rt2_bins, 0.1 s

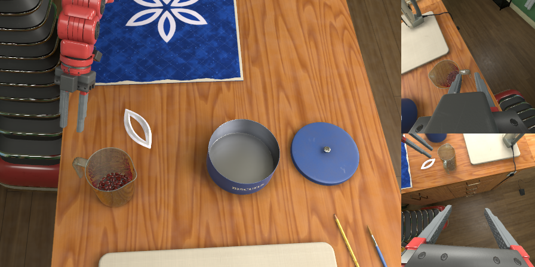R 634 71 393, 10 42 -90, 98 -22 0, 80. L 486 391 242, 58 -12 -81, -26 -96 -4, 31. Camera 996 654 1196, -47 4 -88, -3 100 6

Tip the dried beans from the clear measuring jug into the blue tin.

0 128 128 123 128 128 128 0 129 128 122 128 128 128 157
